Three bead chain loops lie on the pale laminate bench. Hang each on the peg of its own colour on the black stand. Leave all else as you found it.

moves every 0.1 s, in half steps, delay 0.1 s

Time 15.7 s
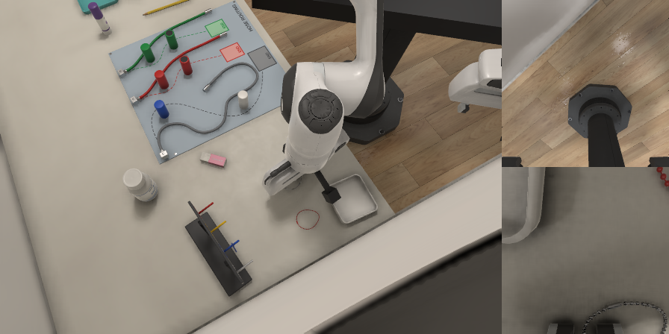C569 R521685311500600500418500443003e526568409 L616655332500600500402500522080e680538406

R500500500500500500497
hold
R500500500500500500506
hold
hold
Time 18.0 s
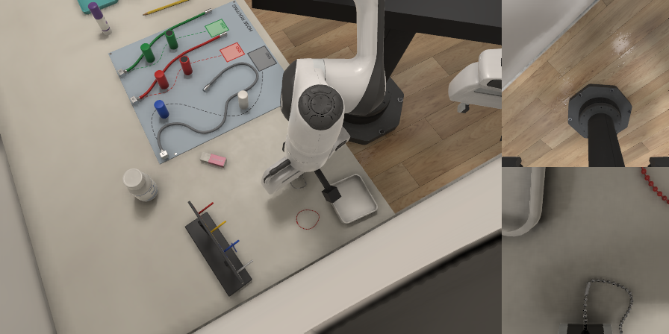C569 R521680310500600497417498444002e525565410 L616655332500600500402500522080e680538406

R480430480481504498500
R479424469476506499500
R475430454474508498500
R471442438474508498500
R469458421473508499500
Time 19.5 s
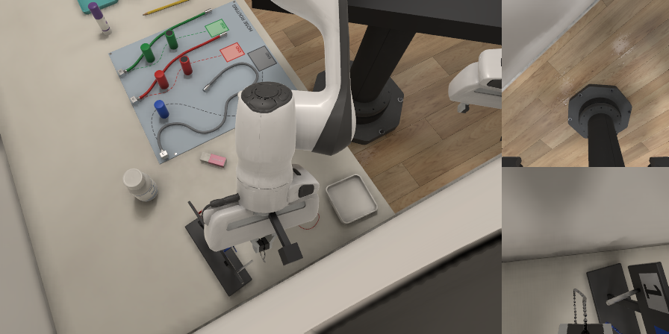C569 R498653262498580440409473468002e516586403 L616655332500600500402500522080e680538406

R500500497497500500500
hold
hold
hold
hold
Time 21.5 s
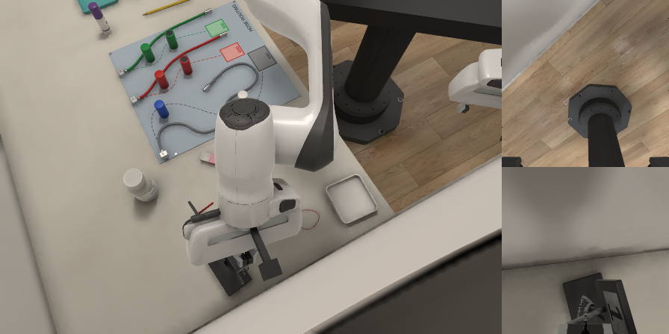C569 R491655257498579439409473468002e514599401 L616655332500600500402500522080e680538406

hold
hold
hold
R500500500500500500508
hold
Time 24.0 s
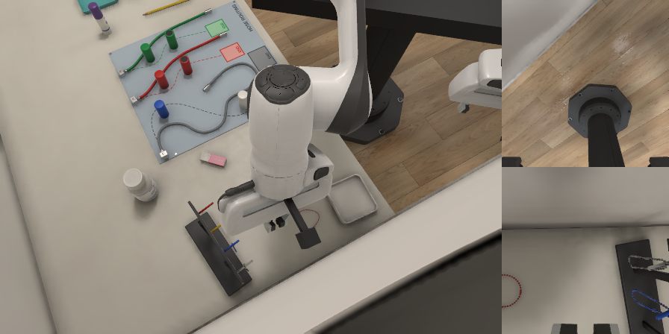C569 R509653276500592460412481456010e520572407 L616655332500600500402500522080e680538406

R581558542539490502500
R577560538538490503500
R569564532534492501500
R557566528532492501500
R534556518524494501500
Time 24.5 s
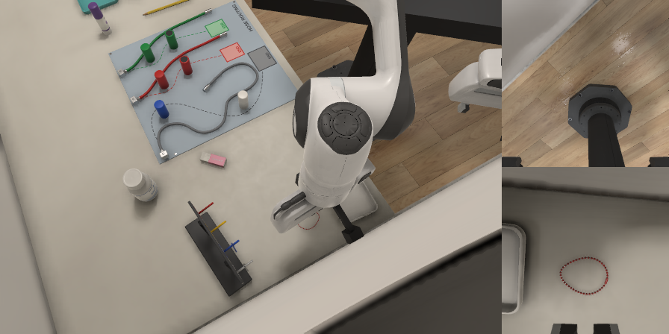C569 R528670286501600492417496444010e528581403 L616655332500600500402500522080e680538406

R514540508516496502500
R502522501509498502500
hold
hold
hold
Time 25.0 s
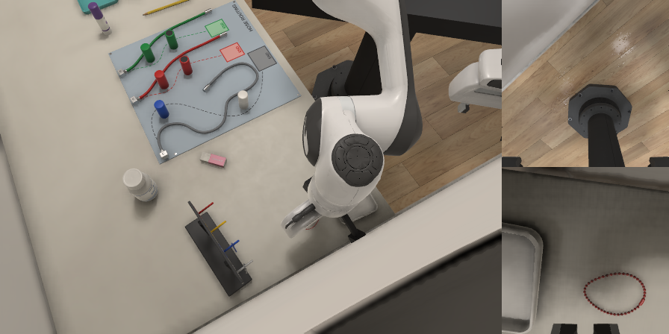C569 R530676287500600500418500443010e529588401 L616655332500600500402500522080e680538406

hold
hold
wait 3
R498516499500500500510
R498532499
R500542500
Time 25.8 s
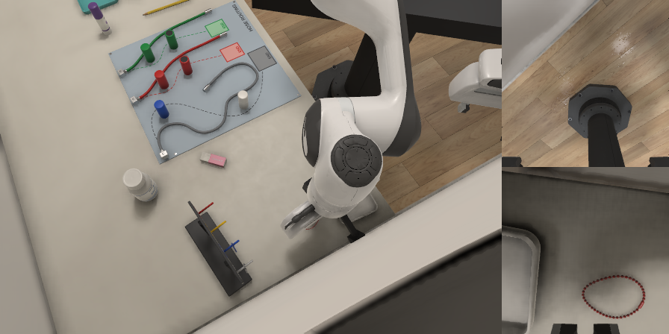C569 R530679286500600500418500443010e529590400 L616655332500600500402500522080e680538406

R501536498
R503524500
R500514500
R500504500
hold
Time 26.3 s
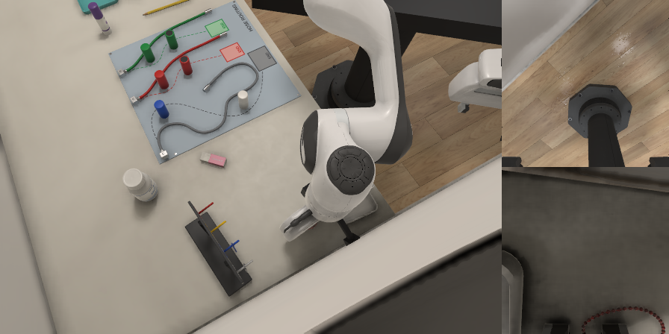C569 R530685286500600500418500443020e529594400 L616655332500600500402500522080e680538406

hold
hold
hold
R500500500500500500486
hold
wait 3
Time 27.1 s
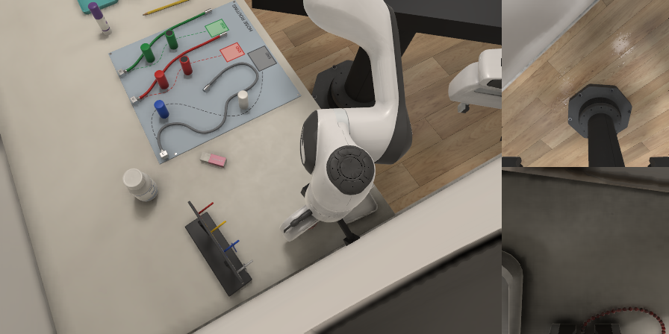C569 R530685286500600500418500443002e529594400 L616655332500600500402500522080e680538406

R500500500500500500497
hold
R500500500500500500506
hold
hold
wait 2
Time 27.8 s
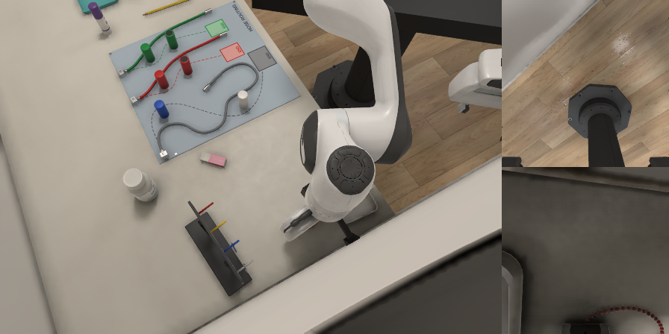C569 R530685286500600500418500443001e529594400 L616655332500600500402500522080e680538406

R500500500500500500497
hold
hold
R500500500500500500506
hold
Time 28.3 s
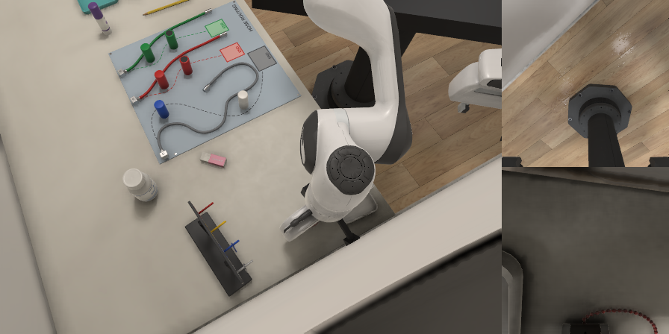C569 R530685286500600500418500443000e529594400 L616655332500600500402500522080e680538406

hold
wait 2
R500500500500500500497
hold
hold
R500500500500500500508
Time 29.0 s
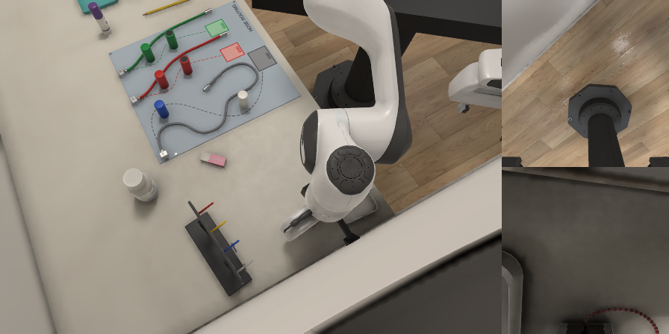C569 R530685286500600500418500443003e529594400 L616655332500600500402500522080e680538406

hold
hold
hold
hold
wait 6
R500492500
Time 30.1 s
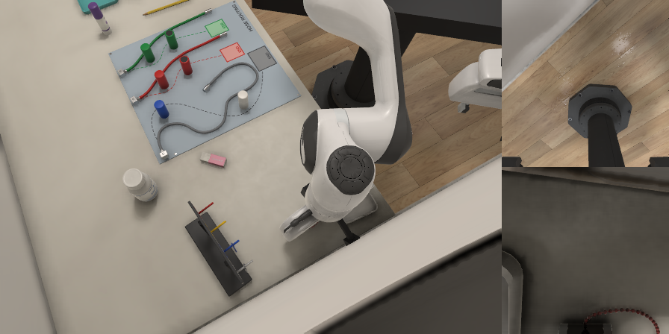C569 R530685286500600500418500443002e529594400 L616655332500600500402500522080e680538406

R498480499
R492458497497500500500
R485442494496500502500
R473426492495500504500
R464424495496500505500
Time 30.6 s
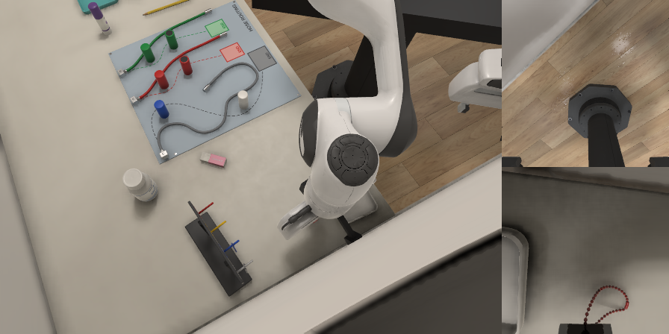C569 R527673285498600497418497443002e528586401 L616655332500600500402500522080e680538406

R446430502495500506500
R436442509494500505500
R421458518494502505500
R413470522494502505500
R409478524495500504500
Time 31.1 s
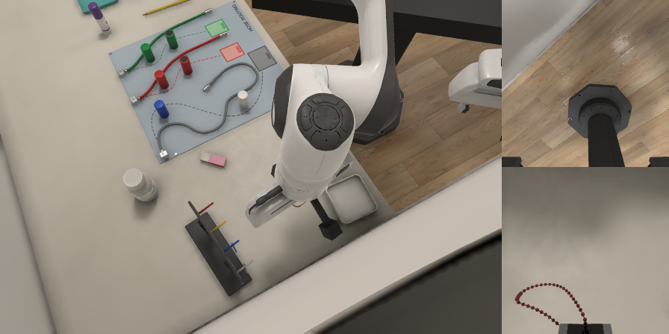C569 R508658288493599491418489444002e523572407 L616655332500600500402500522080e680538406

R409480524495500504500
R412482516494500505500
R418486508495500506500
R430490497496500505500
R441494488496502502500
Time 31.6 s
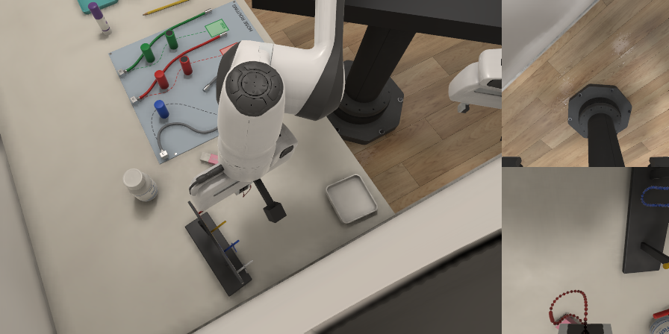C569 R485654292488598486419483444002e515568410 L616655332500600500402500522080e680538406

R461498485498502503500
R478500489
R493500492
hold
hold
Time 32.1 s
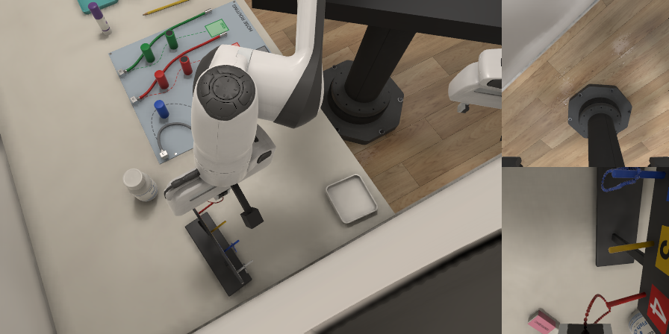C569 R479653289487598486419481445002e513572409 L616655332500600500402500522080e680538406

hold
hold
hold
hold
hold
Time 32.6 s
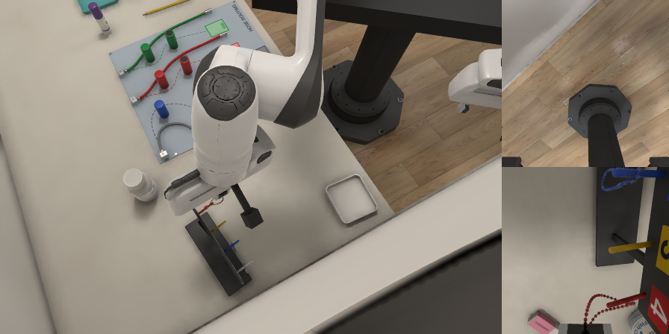C569 R479653289487598485419481445002e513572409 L616655332500600500402500522080e680538406

hold
hold
hold
hold
hold
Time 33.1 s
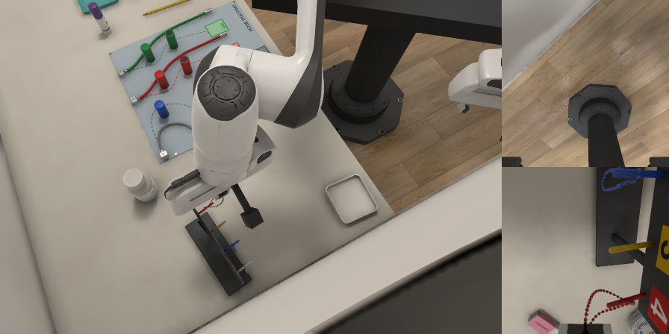C569 R479653289487598485419481445002e513572409 L616655332500600500402500522080e680538406

hold
hold
hold
hold
hold
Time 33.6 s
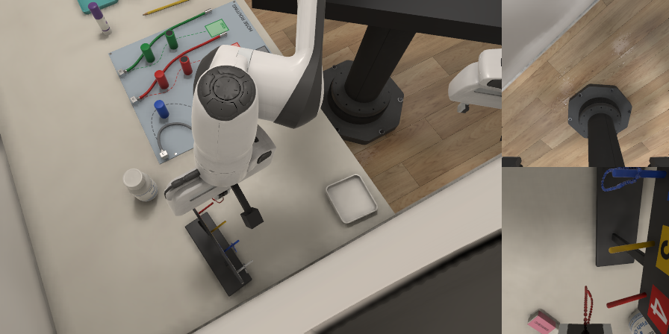C569 R479653289487598485419481445002e513572409 L616655332500600500402500522080e680538406

hold
hold
hold
hold
hold
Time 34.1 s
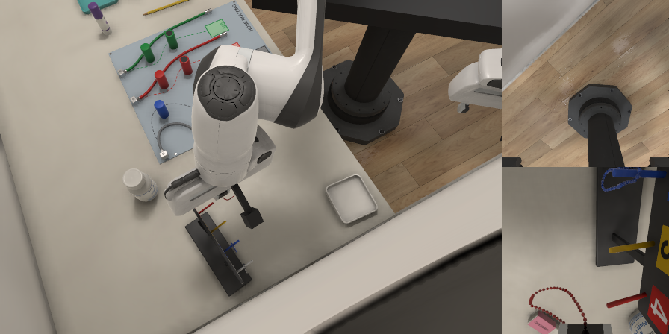C569 R479653289487598485419481445002e513572409 L616655332500600500402500522080e680538406

hold
hold
hold
hold
hold
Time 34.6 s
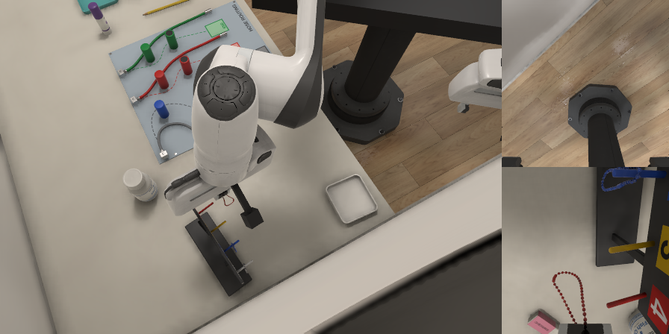C569 R479653289487598485419481445002e513572409 L616655332500600500402500522080e680538406

hold
hold
hold
hold
hold
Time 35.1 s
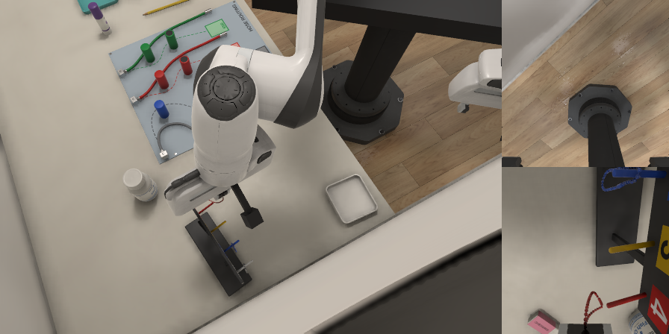C569 R479653289487598485419481445002e513572409 L616655332500600500402500522080e680538406

hold
hold
hold
hold
hold
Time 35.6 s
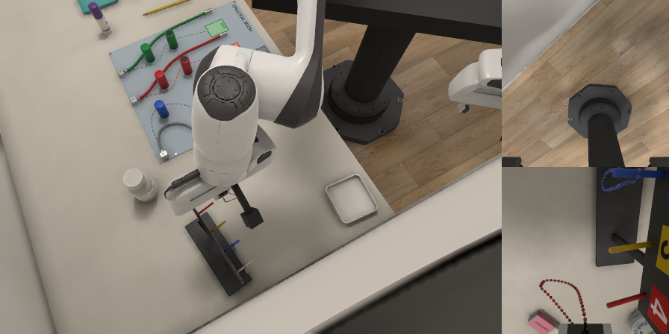C569 R479653289487598485419481445002e513572409 L616655332500600500402500522080e680538406

hold
hold
hold
hold
hold
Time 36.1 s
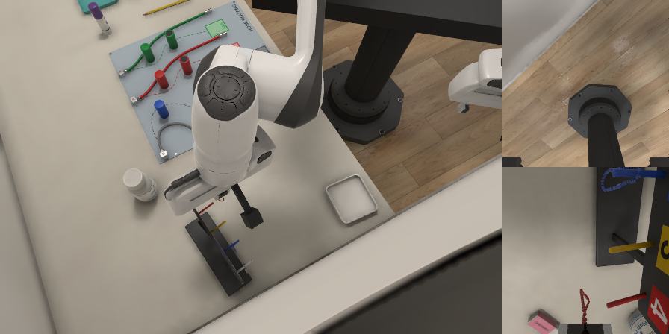C569 R479653289487598485419481445002e513572409 L616655332500600500402500522080e680538406

hold
hold
hold
hold
hold
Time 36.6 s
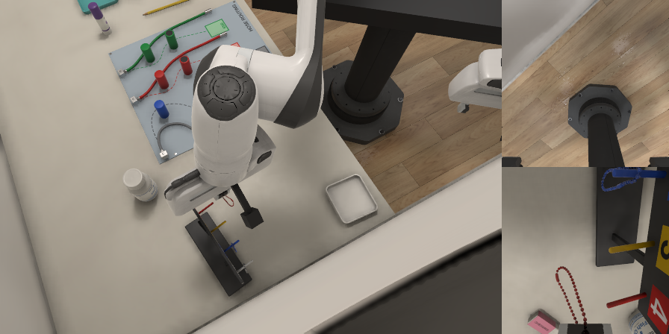C569 R479653289487598485419481445002e513572409 L616655332500600500402500522080e680538406

hold
hold
hold
hold
hold
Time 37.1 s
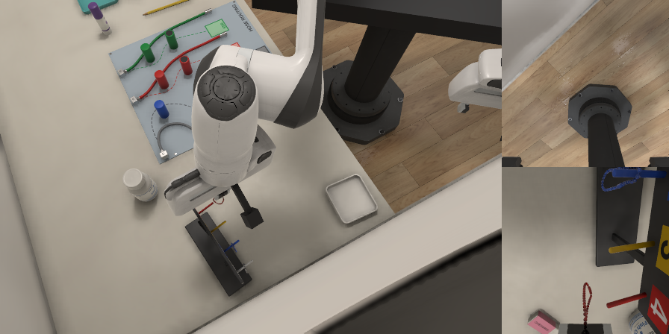C569 R479653289487598485419481445002e513572409 L616655332500600500402500522080e680538406

hold
hold
hold
hold
hold
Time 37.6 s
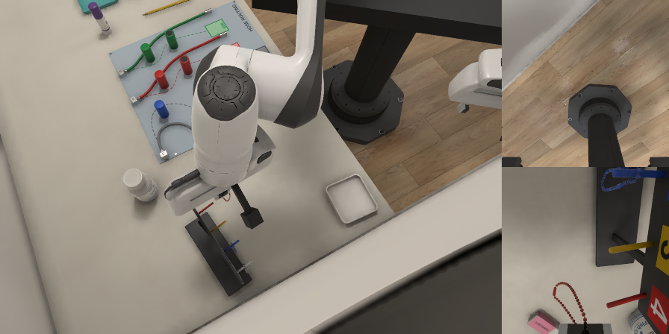C569 R479653289487598485419481445002e513572409 L616655332500600500402500522080e680538406

hold
hold
hold
hold
hold
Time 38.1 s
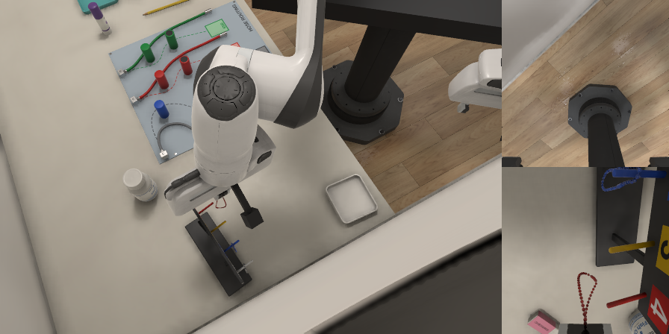C569 R479653289487598485419481445002e513572409 L616655332500600500402500522080e680538406

hold
hold
hold
hold
hold
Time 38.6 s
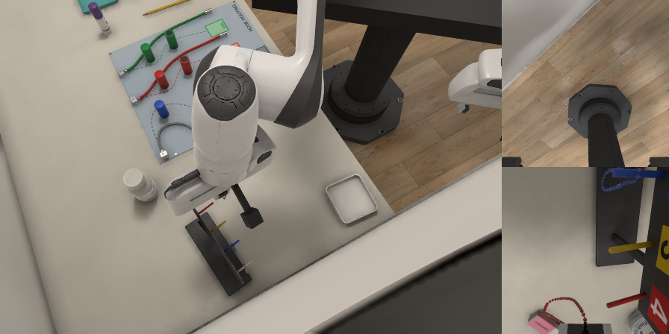C569 R479653289487598485419481445002e513572409 L616655332500600500402500522080e680538406

hold
hold
hold
hold
hold
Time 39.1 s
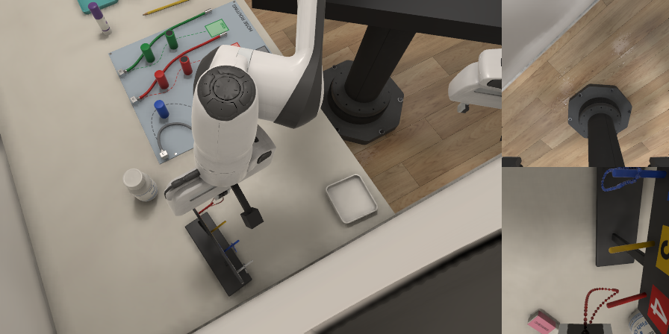C569 R479653289487598485419481445002e513572409 L616655332500600500402500522080e680538406

hold
hold
hold
hold
hold
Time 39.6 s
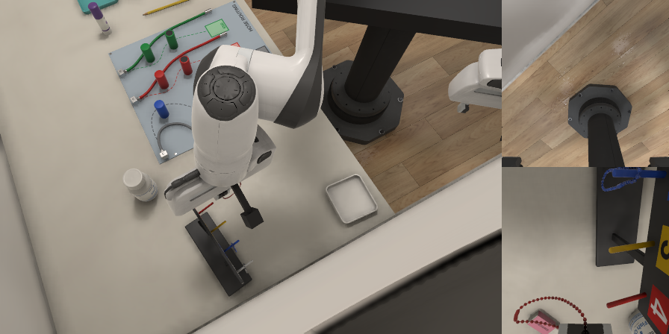C569 R479653289487598485419481445002e513572409 L616655332500600500402500522080e680538406

hold
hold
hold
hold
hold
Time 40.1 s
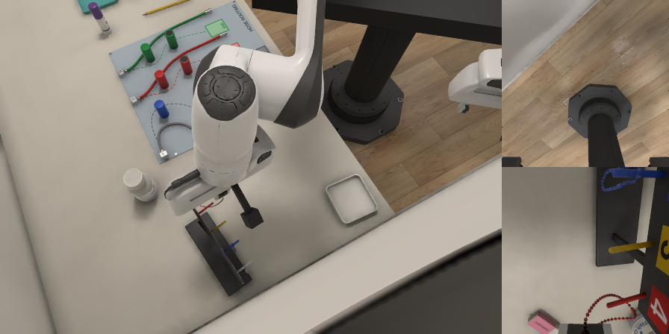C569 R479653289487598485419481445002e513572409 L616655332500600500402500522080e680538406

hold
hold
hold
hold
hold
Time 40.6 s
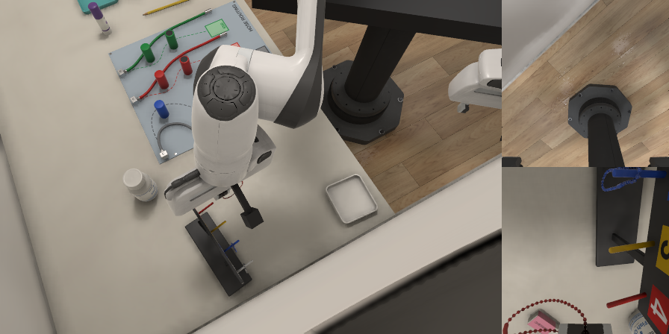C569 R479653289487598485419481445002e513572409 L616655332500600500402500522080e680538406

hold
hold
hold
hold
hold
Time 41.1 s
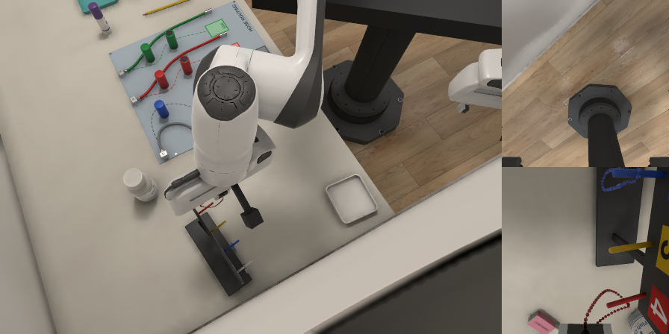C569 R479653289487598485419481445002e513572409 L616655332500600500402500522080e680538406

hold
hold
hold
hold
hold
